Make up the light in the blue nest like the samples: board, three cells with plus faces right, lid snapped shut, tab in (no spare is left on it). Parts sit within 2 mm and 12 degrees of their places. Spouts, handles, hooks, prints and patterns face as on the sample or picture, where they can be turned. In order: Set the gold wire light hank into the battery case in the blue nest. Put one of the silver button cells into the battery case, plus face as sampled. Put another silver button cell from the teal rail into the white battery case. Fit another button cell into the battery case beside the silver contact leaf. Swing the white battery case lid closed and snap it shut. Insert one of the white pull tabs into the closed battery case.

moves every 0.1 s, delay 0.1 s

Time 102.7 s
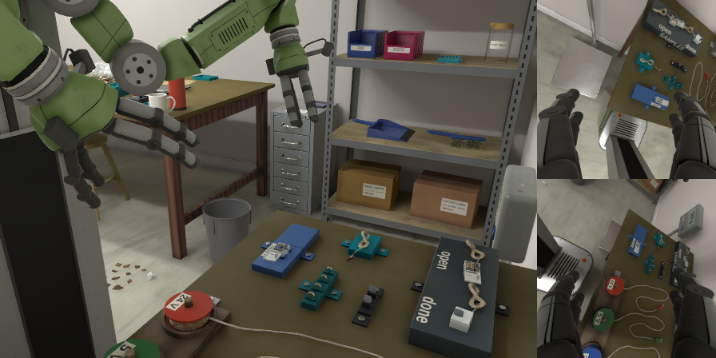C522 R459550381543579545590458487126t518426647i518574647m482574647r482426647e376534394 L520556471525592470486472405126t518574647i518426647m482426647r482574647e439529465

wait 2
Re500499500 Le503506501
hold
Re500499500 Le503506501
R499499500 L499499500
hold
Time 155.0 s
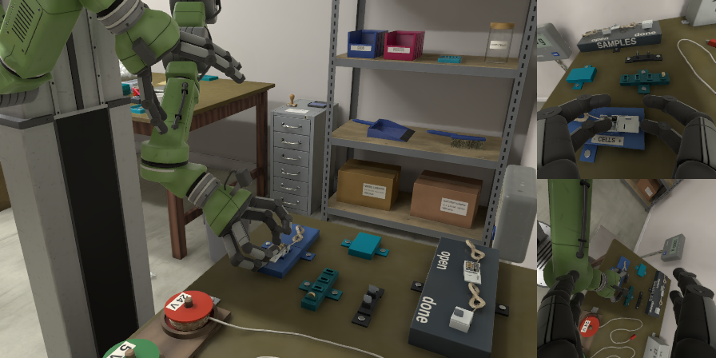C522 R472535424551576539584446497126t518426647i518574647m482574647r482426647e389530436 L506599415580556477460520410038t518527631i518473631m482473630r482527630e457525495

L501502502
L501501503
L501500504498500501500
L501499504493500503500
L502498504489500505500m500499501
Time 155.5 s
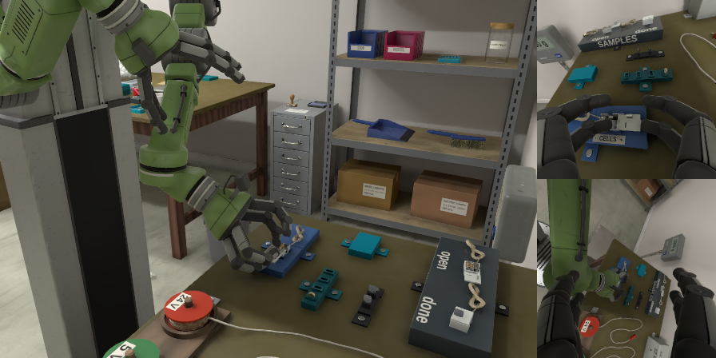C522 R472535423551576539584445496126t518426647i518574647m482574647r482426647e389530436 L506600416580556479460523411038t518527630i518473631m482474630r482528630e457525495

L502498505486500506500
L502498505485500506500r500498500
L502498506485500506500m500498502
L502497506487500505500
L503497506492500503500m500497502
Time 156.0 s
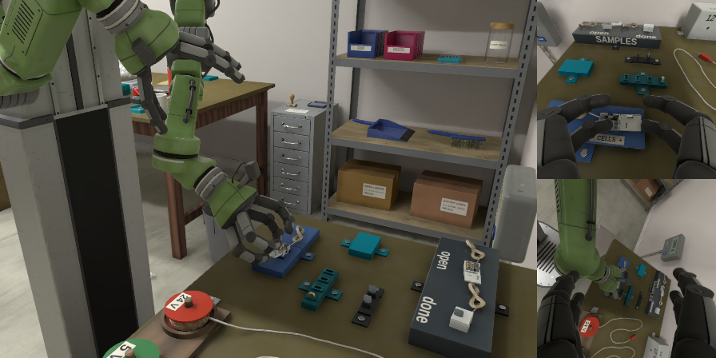C522 R472535424551576539584445497126t518426647i518574647m482574647r482426647e389530436 L506599417574558465459497409038t518527630i518473631m482474630r482528631e457525506

L503496505498500501500r500497500
L503495506503500499500m500499500r500496500
L504494507506501497500m500501499r500495499
L504496508507500497500r500494499
L504498509506500497500r500493498
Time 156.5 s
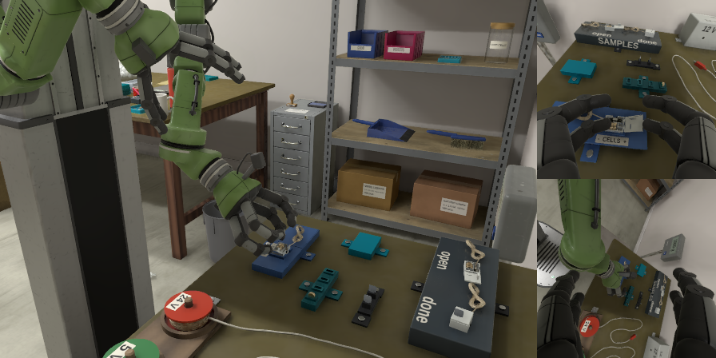C522 R472535423551576539584445496126t518426647i518574647m482574647r482426647e389530436 L508596419573558463459494409038t518527630i518473631m482472631r482531632e457524510

L506498510505500497500r500496499
L507498512505500497500r500501500
L507500514504500498500
L506502513503500499500
L506503512
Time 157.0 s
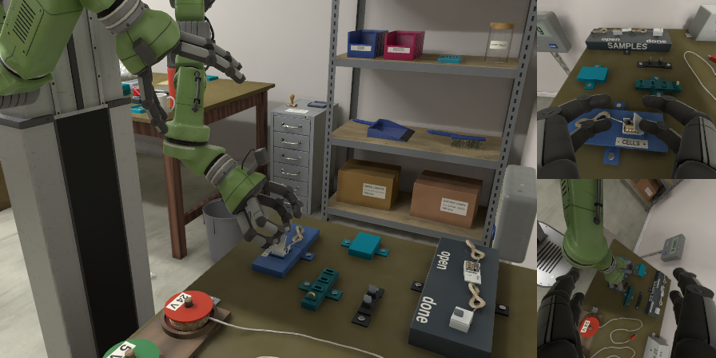C522 R472535424551576539584446497126t518426647i518574647m482574647r482426647e389530436 L511595425575558469459504409038t518527630i518473631m482473631r482526630e457522512

L505502510r500501500
L504503509
L503503507
L502504504501500499500
L501506502
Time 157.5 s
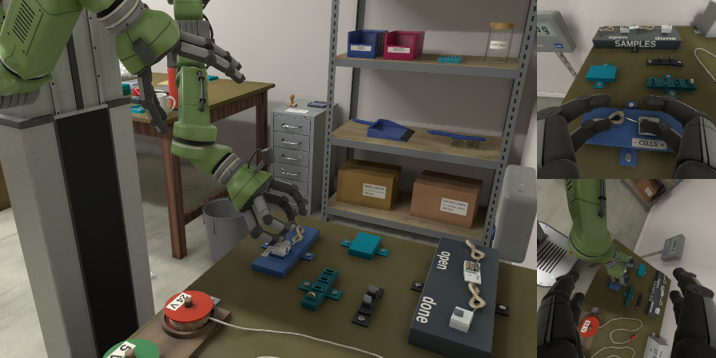C522 R472535424551576539584446497126t518426647i518574647m482574647r482426647e389530436 L514597430576558470459506409038t518527630i518473631m482473631r482527631e456522515

L500508501501500499500
L500510502
L500510503502500500500r500501502
L500510504503500500500r500502503
L500508505503500499500
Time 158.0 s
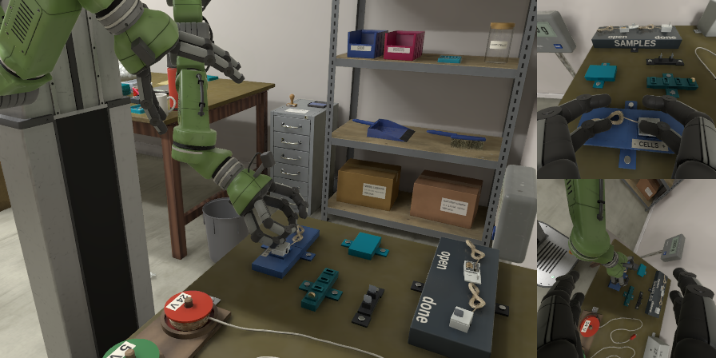C522 R472535424551576539584445497126t518426647i518574647m482574647r482426647e389530436 L514598429576557469459506409038t518527630i518473631m482473631r482525628e456523514

L500507505r500504504
L501502505501500500500r500504504
L501495504499500501500r500504504
L500487499496504502500r500503504e497496513
L500481493494507502500r500501501e495496516
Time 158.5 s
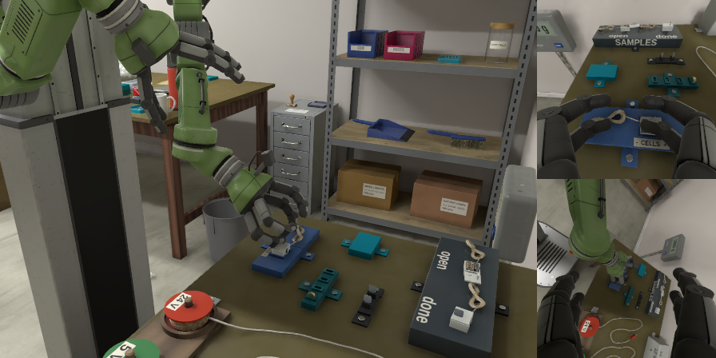C522 R472535424551576539584445497126t518426647i518574647m482574647r482426647e389530436 L514598431576558470459506409038t518527630i518473631m482473631r482528631e456522515

L499486495496506501500r500499499e497498511
L499494498r500498498e499499504
Le500500500
Lr500499499
hold
